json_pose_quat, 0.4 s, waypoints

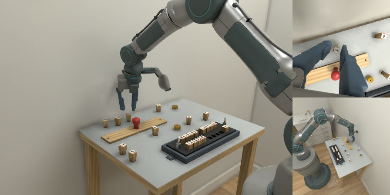R 730 -127 63, 21 -18 -96, -63 -77 0, 29. Camera -35 643 494, 63 -70 -34, -74 -67 2
{"arm": {"position": [0.730, -0.127, 0.063], "rotation": [0.049, 0.933, -0.332, 0.130], "gripper": 0.029}}

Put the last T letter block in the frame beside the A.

{"arm": {"position": [0.732, -0.124, 0.029], "rotation": [0.048, 0.934, -0.328, 0.130]}}
